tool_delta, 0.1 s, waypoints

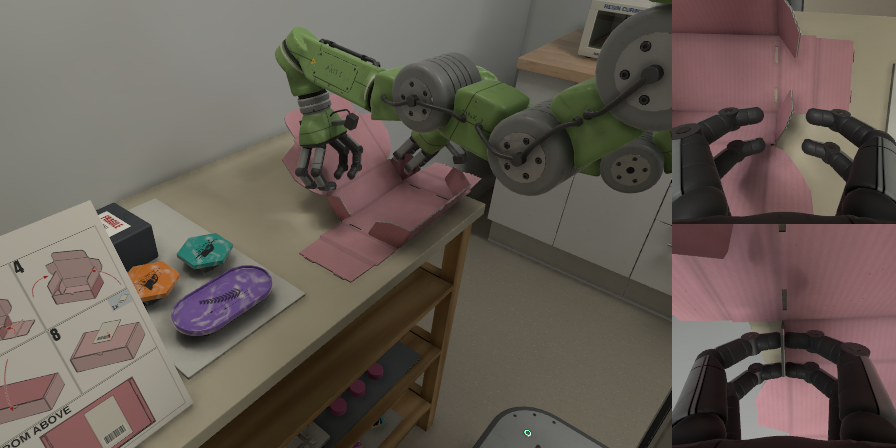R 167 555 1050, -41 84 35, -65 0 -76, 0, tips 19 -7 130, 18 7 130, -18 6 131, -18 -8 130. L 7 510 877, 26 94 -22, -65 0 -76, 40, tips 18 28 131, 18 -27 130, -18 -27 131, -18 27 130. Base. Camera 603, 1 57 82, 100 -1 0

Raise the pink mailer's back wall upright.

R500500502500500500500t500517487i500472476m500472474r500528477 L489500541500500500499t500498500i500501500m500501500r500499500 B500500500
